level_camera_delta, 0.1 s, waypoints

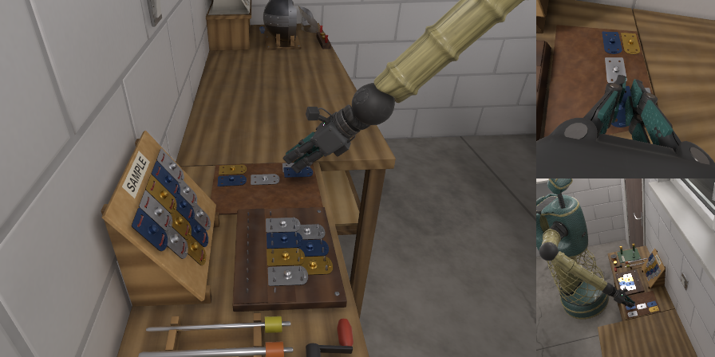R 58 509 824, -67 71 23, 33 0 95, 12. Base. Camera 571, -1 57 82, 100 2 0

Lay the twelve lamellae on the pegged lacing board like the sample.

R490470450500501500488 B500500500
